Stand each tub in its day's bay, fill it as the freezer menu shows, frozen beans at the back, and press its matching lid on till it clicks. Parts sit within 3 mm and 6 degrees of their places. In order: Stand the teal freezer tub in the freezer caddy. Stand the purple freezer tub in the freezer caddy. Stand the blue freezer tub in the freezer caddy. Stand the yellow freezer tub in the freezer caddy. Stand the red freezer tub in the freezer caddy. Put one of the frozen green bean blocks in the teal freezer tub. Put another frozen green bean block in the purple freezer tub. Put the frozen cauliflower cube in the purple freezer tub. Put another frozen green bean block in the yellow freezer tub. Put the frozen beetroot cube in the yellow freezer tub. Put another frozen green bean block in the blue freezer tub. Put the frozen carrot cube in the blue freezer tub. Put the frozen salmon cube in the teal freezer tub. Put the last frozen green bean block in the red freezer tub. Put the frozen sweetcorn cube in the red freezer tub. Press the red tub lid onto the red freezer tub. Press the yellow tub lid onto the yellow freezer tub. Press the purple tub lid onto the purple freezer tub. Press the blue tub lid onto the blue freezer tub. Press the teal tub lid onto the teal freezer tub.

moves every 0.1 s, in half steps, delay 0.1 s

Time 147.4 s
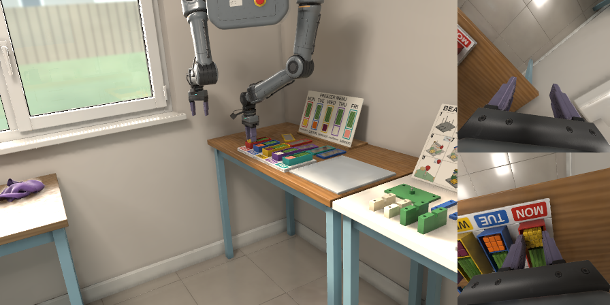C518 R519639726500600500454500589034e574545667 L453607757500600500408500538066e473543669

hold
R498500499
hold
hold
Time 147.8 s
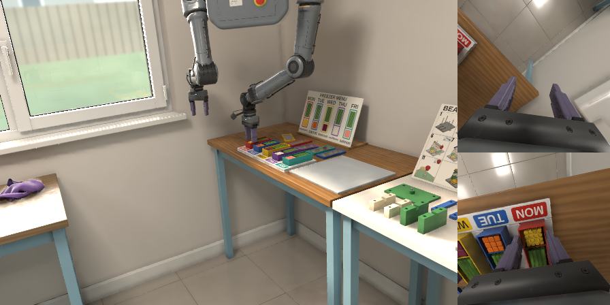C518 R519640726500600500454500589047e574545667 L453607757500600500408500538066e473543669

hold
R510484502
R526470503
R561472508
R591478512500500500521
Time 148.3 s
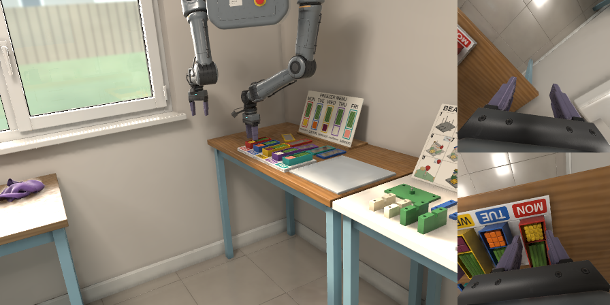C518 R521636726500600500454500589047e577546665 L453607757500600500408500538066e473543669

R608486514
R610494513
R610500515
R609502517
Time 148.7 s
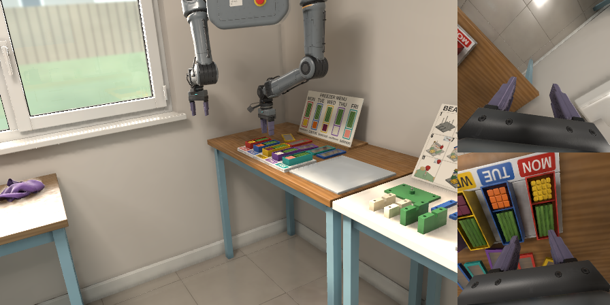C518 R543633729499600500454500589062e588546657 L453607757500600500408500538066e474543669

R603506515
R598514513e519498490
R583526511
R569538510
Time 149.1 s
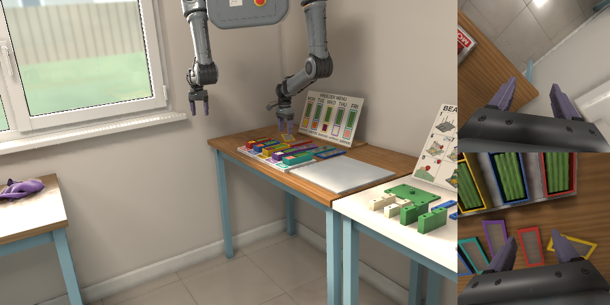C518 R566635732499600500454500589068e592545652 L453607756500600500408500538066e474543669

R540542506
R518538504
R506522502
hold
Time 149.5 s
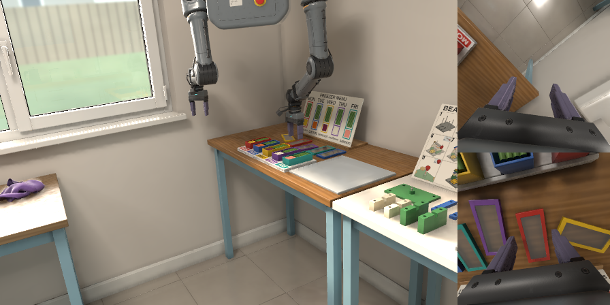C518 R577643734499600500454500589068e593546656 L453607757500600500408500538066e473543669

hold
R500514500
R502530501500500500497
R502532501
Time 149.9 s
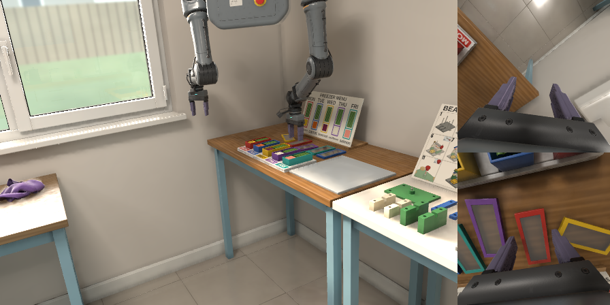C518 R577645734500600500454500589068e593546657 L453607757500600500408500538066e473543669

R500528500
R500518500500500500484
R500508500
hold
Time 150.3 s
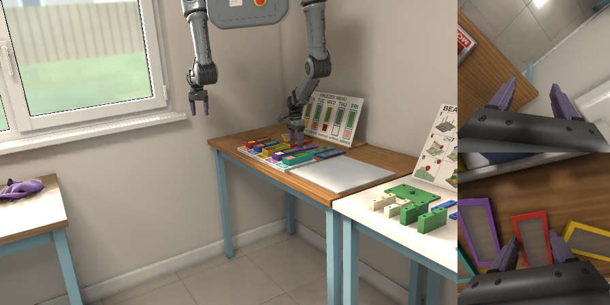C518 R577651734500600500454500589058e592546660 L453607757500600500408500538066e473543669

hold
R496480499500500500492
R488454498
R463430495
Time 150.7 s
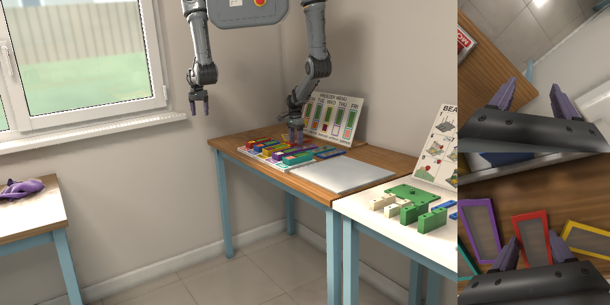C518 R577648734500600500454500589057e592546659 L453607757500600500408500538066e473543669

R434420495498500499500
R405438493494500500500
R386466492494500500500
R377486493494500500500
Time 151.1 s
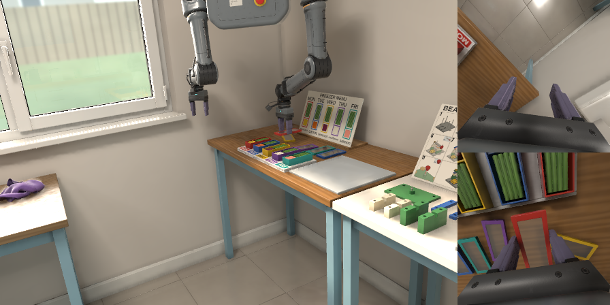C518 R560634733500600497454502589058e590546654 L453607757500600500408500538066e473543669

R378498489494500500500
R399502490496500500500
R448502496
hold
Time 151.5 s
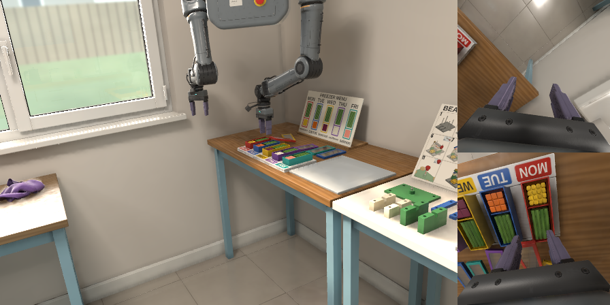C518 R536633731500600494454506588050e582546662 L453606757500600500408500538066e473543669

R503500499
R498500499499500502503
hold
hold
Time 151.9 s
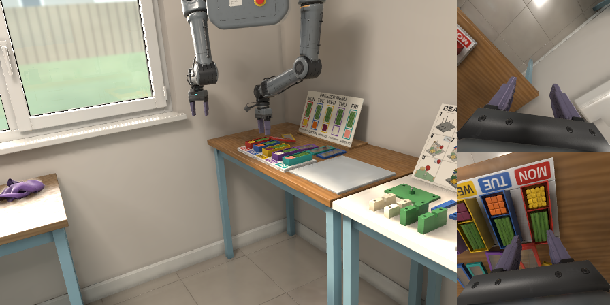C518 R536633731499600493454506589050e581546663 L453607756500600500408500538066e473543669

hold
R512492502499500504500
R530484507497500509500
R558486511496500518500
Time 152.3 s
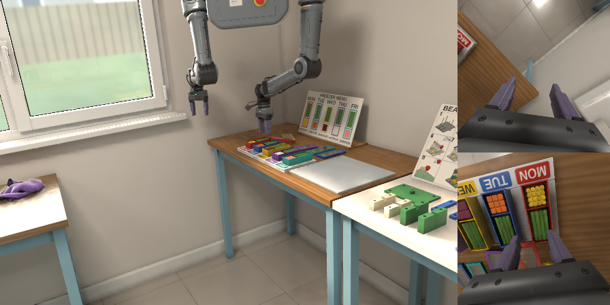C518 R539631731496600492454505588053e581546660 L453607757500600500408500538066e473543669

R582494515494498523523
R593504515493498525500
R584512514494500523500
R554524505496500518500
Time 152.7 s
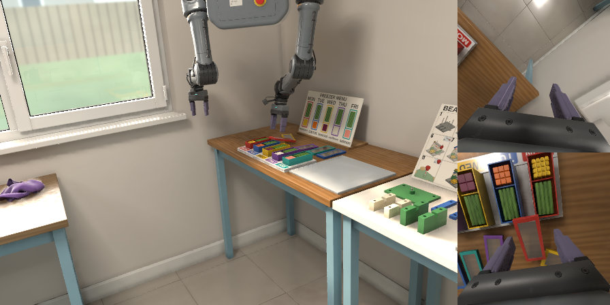C518 R556631734480597488452501588076e574545657 L453607757500600500408500538066e474543669

R525528501497500509500
R508518501
R504506501500500500500
hold
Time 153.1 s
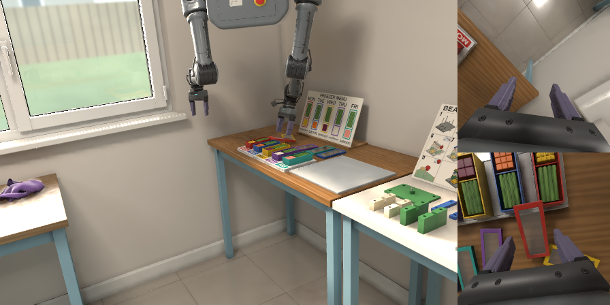C518 R561636735473595486452500588076e571544661 L453607757500600500408500538066e473543669

hold
R498516499
R495532496502500501500
R494536493
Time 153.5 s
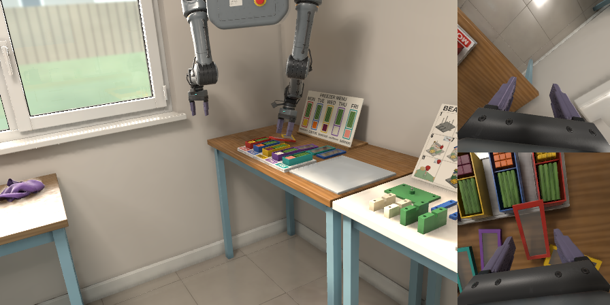C518 R561638734473595486452500588076e571545662 L453607757500600500408500538066e473543669

R493532495502500501476
R496520499
R498510499
hold
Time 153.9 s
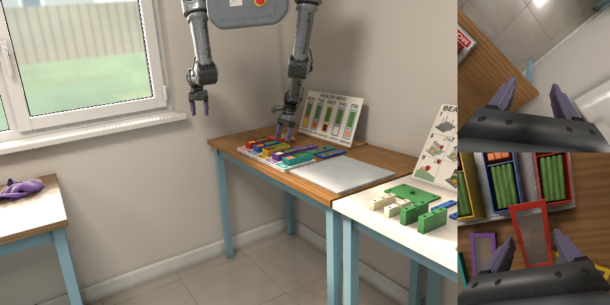C518 R559644734473595487452498588069e572545663 L453607757500600500408500538066e473543669

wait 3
R500500500500500500492
hold
hold
R498482499501500498500
R490466498500500496500
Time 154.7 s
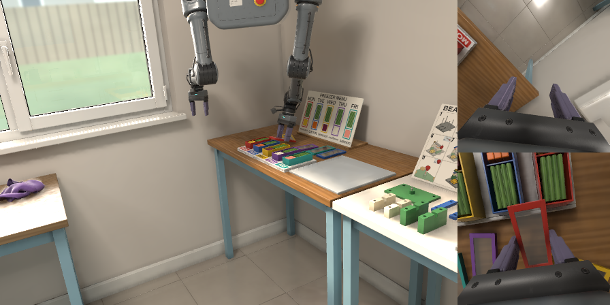C518 R559644734473595487452498588057e572545664 L453607757500600500408500538066e473543669

R465456498499500491500
R437452498504500484500
R415468494503500480500
R407488491504500478500
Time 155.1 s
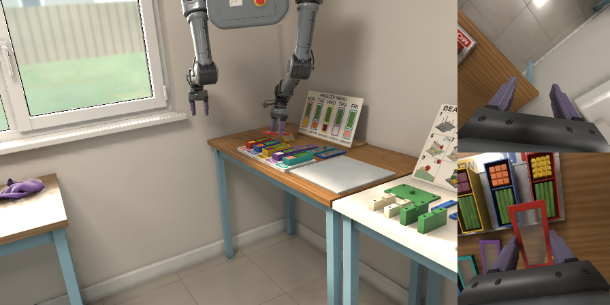C518 R549634733482598489452501588057e573545658 L453607757500600500408500538066e473543669

R410500495504500478500
R419506494502500482500
R442512496503500486500
R465516498503500492500
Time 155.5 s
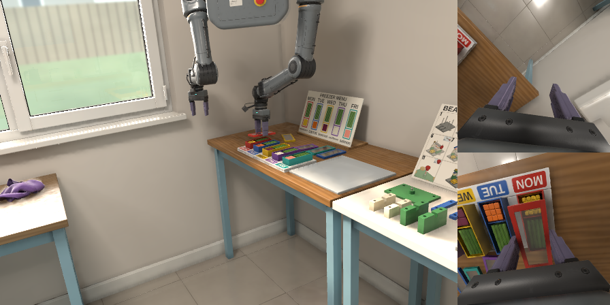C518 R531635732498600491453507588057e576545664 L453607757500600500408500538066e473543669

R483510500501500496500
hold
hold
hold
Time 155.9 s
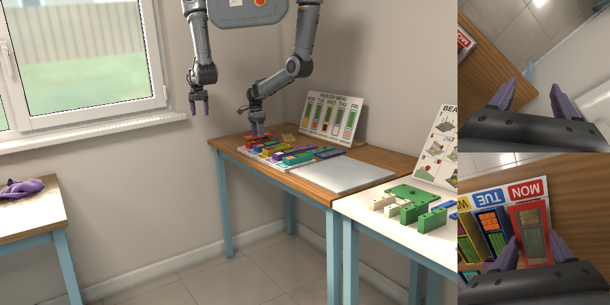C518 R528636732501600492454507588057e574545668 L453607757500600500408500538066e473543669

R501508498
R500514496
R499512497
R498510499
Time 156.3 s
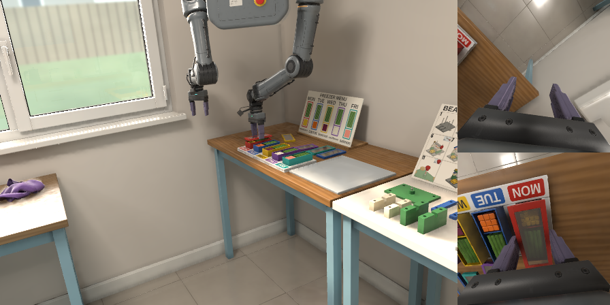C518 R528638731501600492453508588057e573545668 L453607757500600500408500538066e473543669

R498506499
R497504497501500496490
R498502495504500495500e511502506
R500502496505500498500
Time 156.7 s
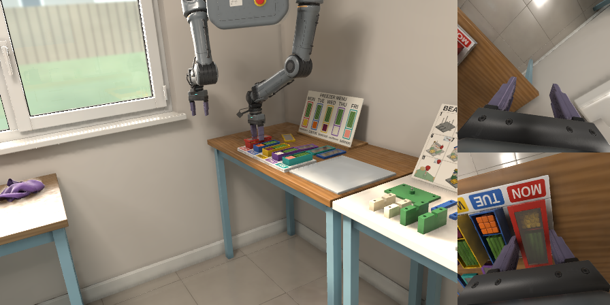C518 R527640730503600493454507588057e574545669 L453607757500600500408500538066e473543669

R503506499508500503500
R501512498512500507500
R500514500
R500516500
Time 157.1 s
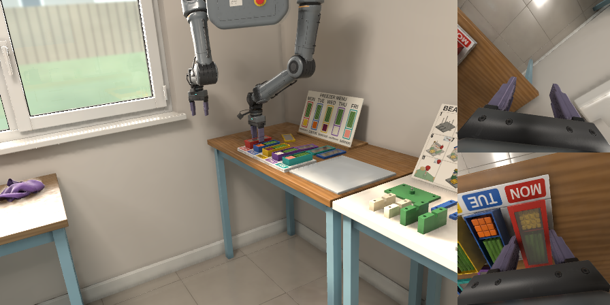C518 R527641730500600500453500589057e576545667 L453607757500600500408500538066e473543669

R500520500
R503522499
R503524499
hold
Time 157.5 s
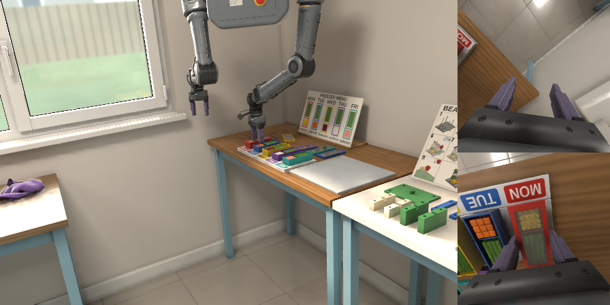C518 R527642730500600499454501589057e575545667 L453607756500600500408500538066e473543669

R503524499502500501500
hold
R503522499
R503512499
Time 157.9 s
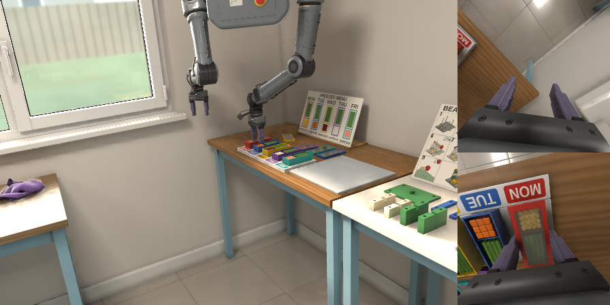C518 R527642730500600500454500589057e575545667 L453607756500600500408500538066e473543669

R503502499
R503496499
R502492501
R499492502
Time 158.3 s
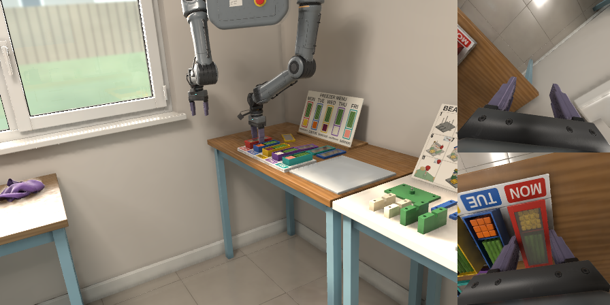C518 R528641730500600500454500589057e576546666 L453607756500600500408500538066e473543669

hold
hold
hold
R498502499
R497506501500500500513
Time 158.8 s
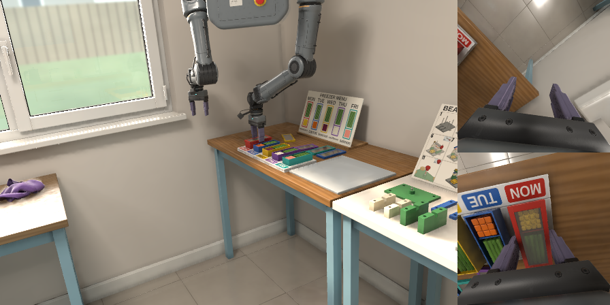C518 R527641730500600500454500589057e576545666 L453606757500600500408500538066e473543669

R499506502
hold
hold
hold
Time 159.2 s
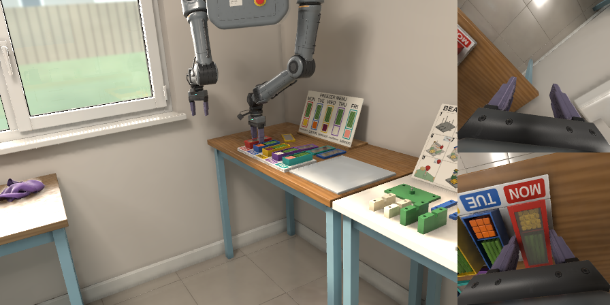C518 R527642730500600500453500589065e575545667 L453606757500600500408500538066e473543669

hold
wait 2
R507482505500494500500
R520464514500486500500
R549468535500466500500
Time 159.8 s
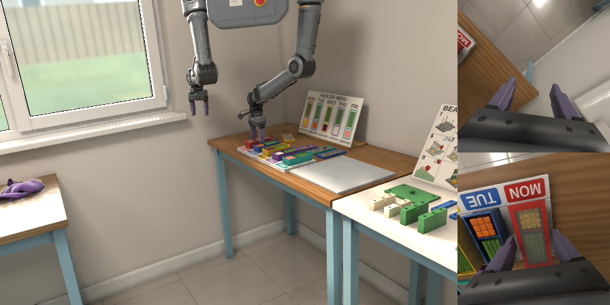C518 R528639731500600500451500587070e578546666 L453606756500600500408500538066e473543669

R575480557500444500506
R591490570500434500500
R596498574500430500500
R595504571498430499500
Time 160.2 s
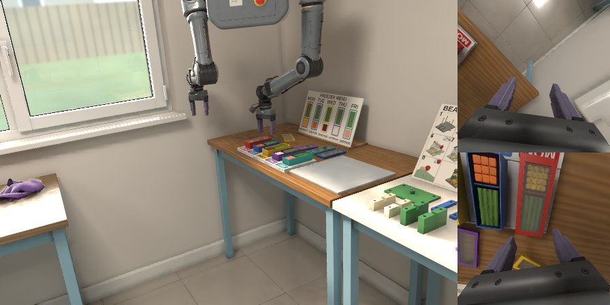C518 R543635742500600501423500564070e585546669 L453607757500600500408500538066e474543669

R593506571498432499500
R585516563500438500500
R574528555500446500500
R548536537500464500500
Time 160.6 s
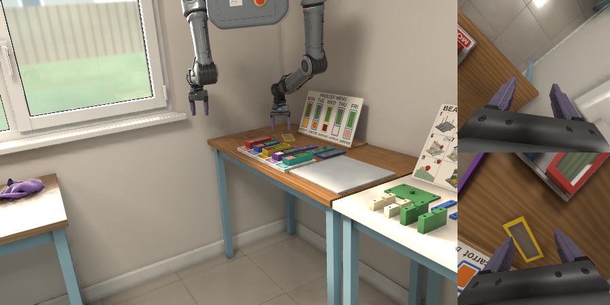C518 R563637757500600500401500517076e593544682 L453606757500600500408500538066e474543669

R525538520500480500500
R509526505
hold
hold
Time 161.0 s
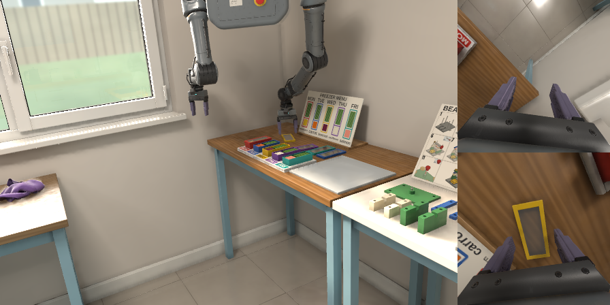C518 R570644763500600500400500498076e595541692 L453607757500600500408500538066e473543669

hold
R500514500
R501528503
R501530503
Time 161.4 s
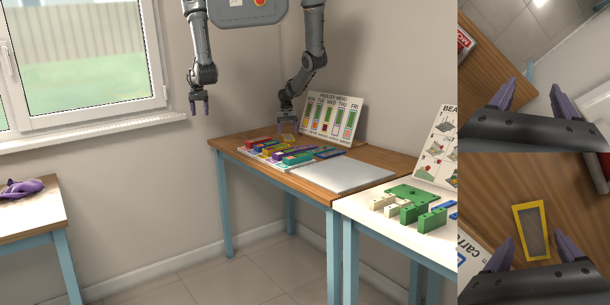C518 R570646763500600500400500498076e595541692 L453607756500600500408500538066e473543669

R500526500500500500476
R501518498
R500508500
hold
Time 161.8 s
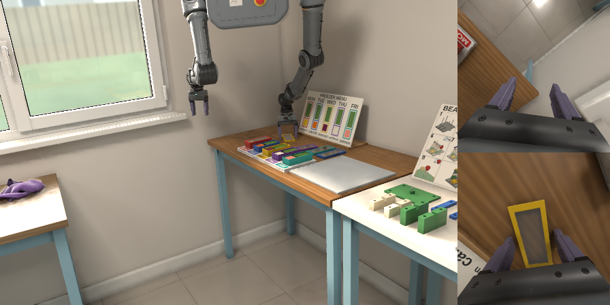C518 R570651763500600500400500498076e592540697 L453607757500600500408500538066e473543669

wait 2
R500502500
hold
R500502500500500500492
hold
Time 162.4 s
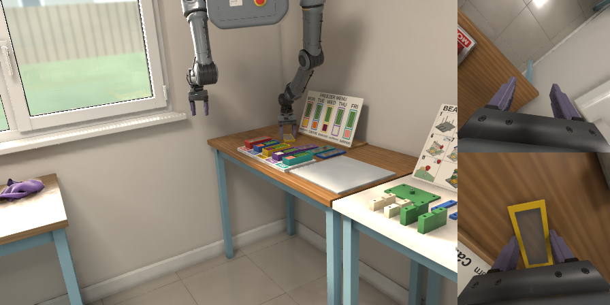C518 R570651763500600500400500498058e592539697 L453607757500600500408500538066e473543669

hold
R499482497
R497458490499504502500e525514460
R490436469499514502500
R481424446498526499500
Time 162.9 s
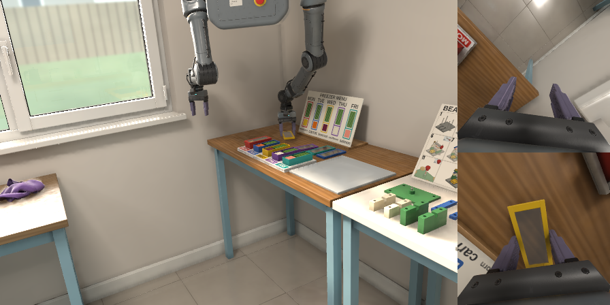C518 R570645762500600500400500501057e595541693 L453607757500600500408500538066e473543669

R473440418496538499500
R466464400496546499500
R464484391494550498500
R462496388494550498500
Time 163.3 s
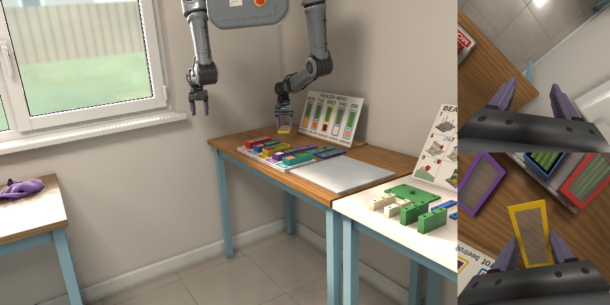C518 R564633743500600498405501530057e595546670 L453607757500600500408500538066e474543669

R462500388496552499500
R462500388497552497500
R462500390495550496500
R464502395494548498500
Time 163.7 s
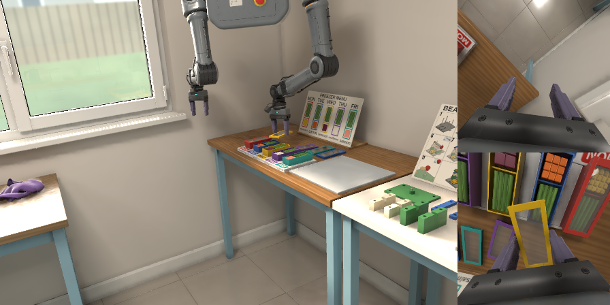C518 R555633718500600494424504565057e596545650 L453607756500600500408500538066e474543669

R466506402496544499500
R470508412497540497500e516488463
R479512437497528497500e512492479
R487514461499516497500e499496487
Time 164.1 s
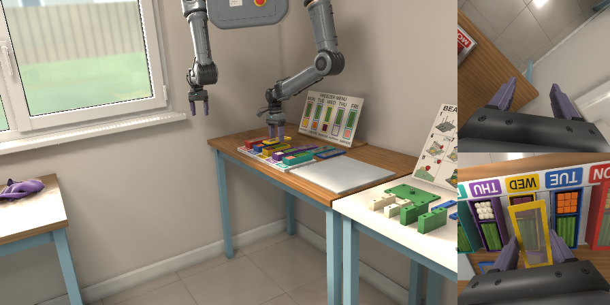C518 R548635697500600492449507586057e598542638 L453607756500600500408500538066e473543669

R492510482500508500500e495498492
hold
hold
hold
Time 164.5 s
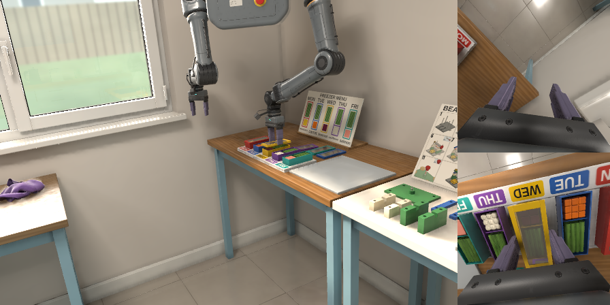C518 R547636694500600492454507588057e598541636 L453607757500600500408500538066e473543669

R501506498
R501512498
R500512500
R499508502
